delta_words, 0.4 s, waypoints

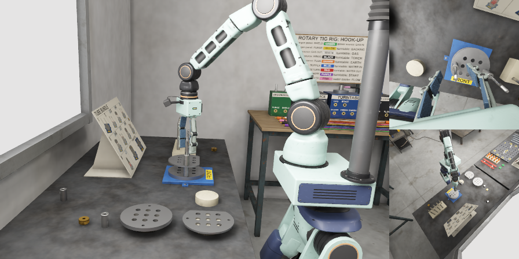R -15 359 1244, 0 100 0, -48 0 88, 73. Base. Camera 1360, 1 23 97, 100 -4 0

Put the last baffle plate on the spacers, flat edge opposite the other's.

R left 4 up 3 near 74 cw 7 open 64 B500500500
